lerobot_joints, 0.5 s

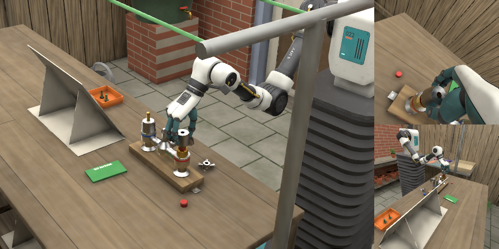R joints 36 0 94 -3 -92 4, 588 -240 167, 0 0 -100, 100 -9 0, 39, tips 15 19 124, 24 73 125, 6 73 125, -10 42 56, -22 41 51. Torso joints 400. Base. Camera 1464 645 949, -61 -60 -51, -71 70 2
{"j1.pos": 36.3, "j2.pos": 0.3, "j3.pos": 93.6, "j4.pos": -3.0, "j5.pos": -92.4, "j6.pos": 4.2, "grip.pos": 40, "thumb_x.pos": 15.0, "thumb_y.pos": 19.3, "thumb_z.pos": 124.2, "index_x.pos": 24.2, "index_y.pos": 72.8, "index_z.pos": 125.3, "middle_x.pos": 5.9, "middle_y.pos": 73.4, "middle_z.pos": 125.0, "ring_x.pos": -9.8, "ring_y.pos": 42.2, "ring_z.pos": 55.9, "little_x.pos": -21.8, "little_y.pos": 41.5, "little_z.pos": 51.4, "t1.pos": 399.6, "forward.pos": 0.0, "left.pos": 0.0, "turn_left.pos": 0.0}

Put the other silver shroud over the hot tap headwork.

{"j1.pos": 35.1, "j2.pos": 0.3, "j3.pos": 93.1, "j4.pos": -3.0, "j5.pos": -90.6, "j6.pos": 4.4, "grip.pos": 25, "thumb_x.pos": 17.0, "thumb_y.pos": 41.1, "thumb_z.pos": 119.2, "index_x.pos": 22.8, "index_y.pos": 62.0, "index_z.pos": 123.2, "middle_x.pos": 5.7, "middle_y.pos": 63.7, "middle_z.pos": 122.0, "ring_x.pos": -9.9, "ring_y.pos": 42.4, "ring_z.pos": 55.5, "little_x.pos": -21.4, "little_y.pos": 41.5, "little_z.pos": 51.4, "t1.pos": 399.7, "forward.pos": 0.0, "left.pos": 0.0, "turn_left.pos": 0.0}
